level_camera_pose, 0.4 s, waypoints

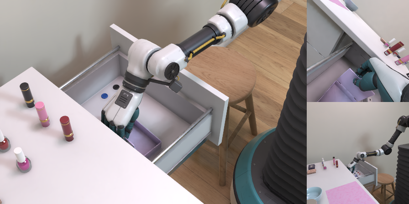R -95 959 679, -8 99 -9, -56 -12 -82, 0, tips 15 40 124, 21 55 126, 4 53 125, -12 50 122, -27 52 109. Camera 1669, -2 77 64, 100 2 0
R476740420492599491444488418000t500500500i500500500m500500500r500500500l500500500

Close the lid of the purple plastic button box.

R478740422485598485445479419000t501514495i500490496m500497499r501497499
